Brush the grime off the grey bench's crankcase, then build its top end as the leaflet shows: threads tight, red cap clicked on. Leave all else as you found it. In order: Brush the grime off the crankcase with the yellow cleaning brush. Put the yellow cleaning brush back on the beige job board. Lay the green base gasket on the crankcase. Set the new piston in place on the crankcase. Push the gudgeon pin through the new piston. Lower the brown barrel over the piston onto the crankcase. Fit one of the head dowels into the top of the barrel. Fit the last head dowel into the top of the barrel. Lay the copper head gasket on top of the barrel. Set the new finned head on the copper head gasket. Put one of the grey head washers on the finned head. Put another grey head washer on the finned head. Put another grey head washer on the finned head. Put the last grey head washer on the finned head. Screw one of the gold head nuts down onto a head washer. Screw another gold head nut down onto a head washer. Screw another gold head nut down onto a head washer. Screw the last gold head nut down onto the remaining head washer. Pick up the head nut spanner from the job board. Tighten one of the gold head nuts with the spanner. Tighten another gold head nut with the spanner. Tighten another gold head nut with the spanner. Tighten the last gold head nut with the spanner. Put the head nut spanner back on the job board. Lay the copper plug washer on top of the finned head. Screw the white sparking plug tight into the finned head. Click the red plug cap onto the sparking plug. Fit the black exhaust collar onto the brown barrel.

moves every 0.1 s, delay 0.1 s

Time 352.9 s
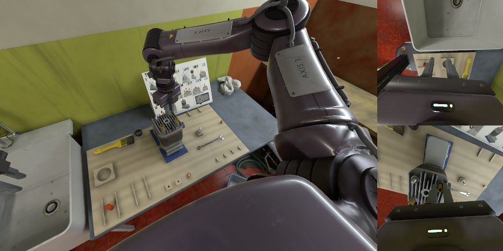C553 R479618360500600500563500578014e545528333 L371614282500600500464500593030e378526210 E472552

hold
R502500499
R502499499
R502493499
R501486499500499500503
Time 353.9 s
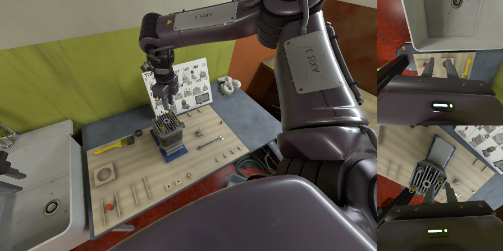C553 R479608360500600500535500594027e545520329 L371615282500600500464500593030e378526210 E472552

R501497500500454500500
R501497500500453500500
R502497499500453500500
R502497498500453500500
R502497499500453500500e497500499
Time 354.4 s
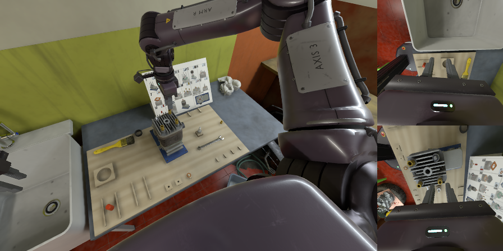C553 R479607359500600500449500586027e544515327 L371615281500600500464500593030e378526210 E472552

R501497500500454500500
R501497500500454500500e497500500
R502496500500453501500
R502497499500453500500e498500500
R502497499500454500500
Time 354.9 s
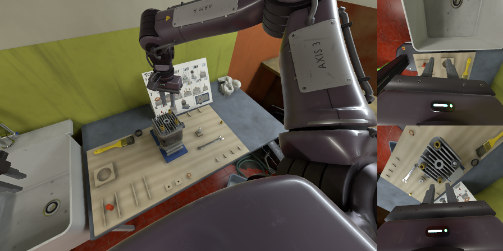C553 R479606360500600500400500505027e544514326 L371615282500600500464500593030e378526210 E472552

R502498499500454500500e497501500
R502498499500453500500
R502498500500453500500e497502501
R501497500500453500500
R502498499500453500500e497502501
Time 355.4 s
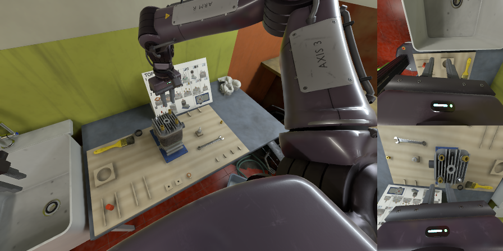C553 R479605360500600500427500431027e544513326 L371615282500600500464500593030e378526210 E472552

R502498499500453501500
R504500500499455500500e499502501
R512506504500463500500e503507504
R521514508500474500500e512513508
R533525513500486500500e520520511
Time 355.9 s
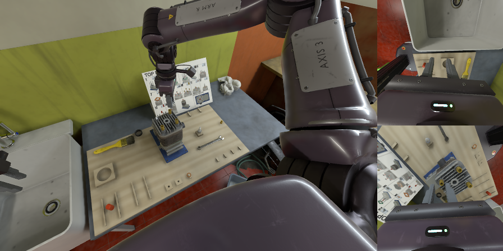C553 R482606361500600500498500400027e545513326 L371615282500600500464500593030e378526210 E472552

R542534517e526526512
R545539519e527529510
R545538519e527531508
R544538518e526531506
R544538518e523531504
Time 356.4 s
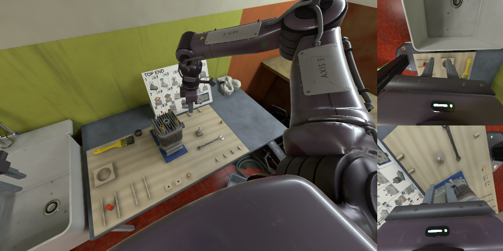C553 R507628372500600500506500400027e563531331 L370614281500600500464500593030e378526210 E472552

R544538518e522533502
R544538518e517532501
R545538518e512528500
R544538518e507524500
R543538518e504525500
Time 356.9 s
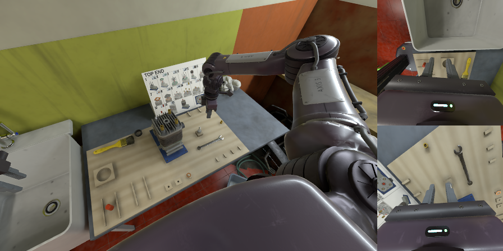C553 R531650383501600499506499400027e573547331 L370615281500600500464500593030e378526210 E472552

R542537518e500525501
R538533516
R532527513
R523519509
R513511505
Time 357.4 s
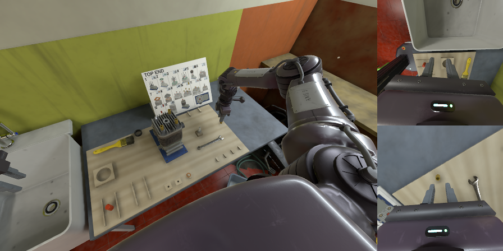C553 R549666391500600499506499400027e573555331 L370614281500600500464500593030e378526209 E472552

R506504501
hold
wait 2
R500499499
hold
R499501499500498500500
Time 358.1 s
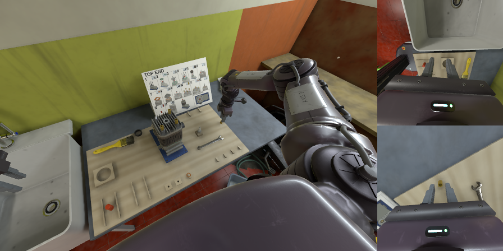C553 R552668392500600500506500400027e572558332 L370614281500600500464500593030e378526210 E472552

R499504498500496501500
R499509498500496501500
R500513499
R500513499
R500510498
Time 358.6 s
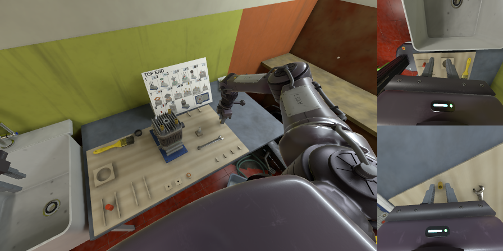C553 R551673392500600499511499401027e570560332 L370614281500600500464500593030e378526210 E472552

R500505499
R500501499
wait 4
R500499498
hold
hold
hold
R500498498500500500473
hold
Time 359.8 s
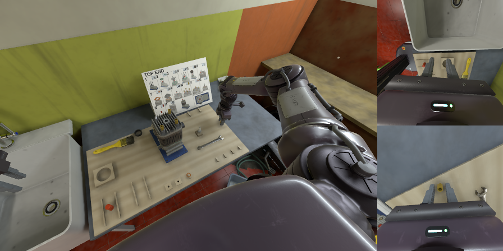C553 R551675392500600500511500401027e569562332 L370614281500600500464500593030e378526210 E472552

R500499499
hold
hold
hold
hold
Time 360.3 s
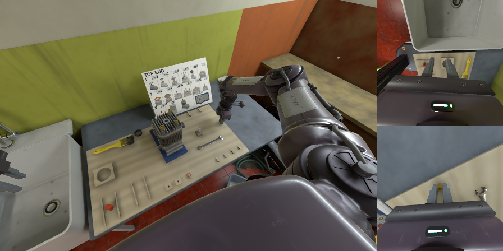C553 R551675392500600500511500401012e569562332 L370614281500600500464500593030e378526210 E472552

hold
R500493498
R499486498
R494476496501498500500
R487467492500494500500
R476461487500490500500
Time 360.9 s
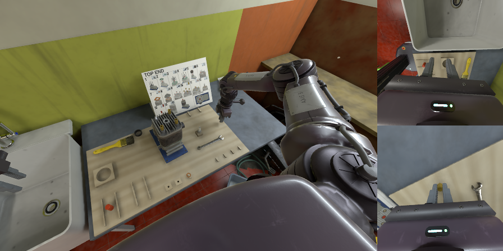C553 R548666390499600500515500401012e573555331 L370614281500600500464500593030e378526209 E472552

R466460482500486499500
R462460480499484499500
R461460481499484500500
R461460481500484500500
R462460481500484500500
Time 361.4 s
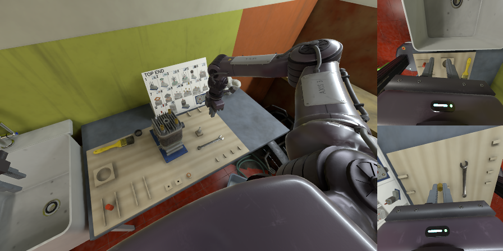C553 R529646382500600500540500408012e575546331 L370614282500600500464500593030e378526210 E472552

R463459481499484500500
R462459481499485500500
R461460480500485500500e477478503
R462460480500484500500e475471500
R462460481499484500500e471468498
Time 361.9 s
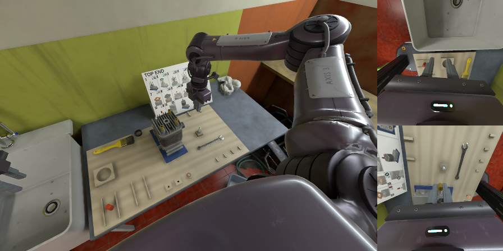C553 R508624371500600500566500425012e568535331 L370615282500600500464500593030e378526210 E472552

R462461481499484500500e469468495
R460464480500484500500e467470493
R458470478500484500500e462474492
R453481476499483500500e459483494
R452493476500483500500e457493496
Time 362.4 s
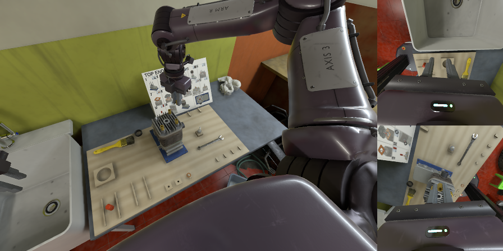C553 R482604359501600499588499452012e547516328 L371615282500600500464500593030e378526210 E472552

R457503479500485500500
R464507482500488501500
R477507487500492501500
R487504493500496501500
R495501496
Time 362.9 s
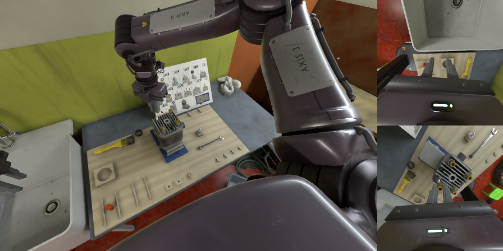C553 R465607351501600500595499470012e533517326 L371615282500600500464500593030e379526210 E472552

hold
hold
R502500500500499500500
hold
R502499499500500500500
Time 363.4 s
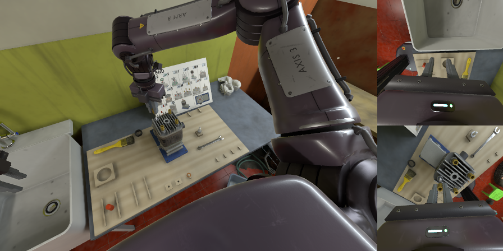C553 R464607351501600500596499471012e533517326 L371615282500600500464500593030e378526210 E472552

R502500499
R502505500
R502511500
R502513500
R502513500
R502507499500500501500
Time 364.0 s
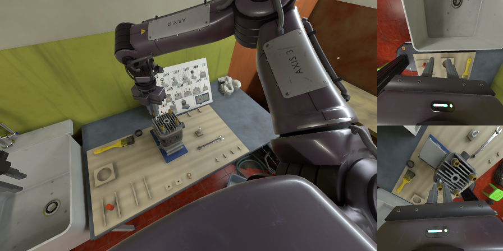C553 R464612351501600499596499471012e532520327 L371615282500600500464500593030e378526210 E472552

R502501499
hold
hold
hold
hold
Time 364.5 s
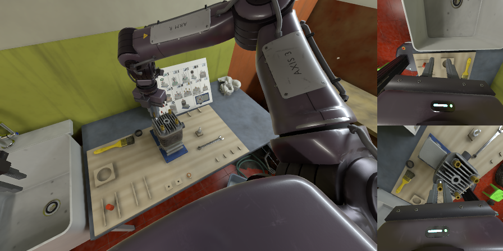C553 R464613351500600500596500471012e533520328 L371615282500600500464500593030e378526210 E472552

R502500500
R503500500
R503500500
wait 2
R501499499
hold
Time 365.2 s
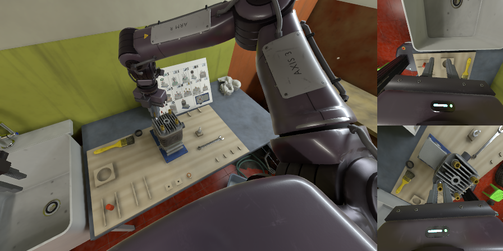C553 R465614351500600500596500471012e533520328 L371615282500600500464500593030e378526210 E472552

hold
R501500499
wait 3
R502501499
R502503498
R502504499
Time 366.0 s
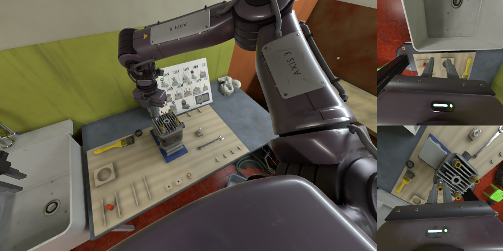C553 R464614351500600500596500471012e533520328 L371615282500600500464500593030e378526210 E472552

R501504499
R501504499
R502504499
R502504499
R502503499
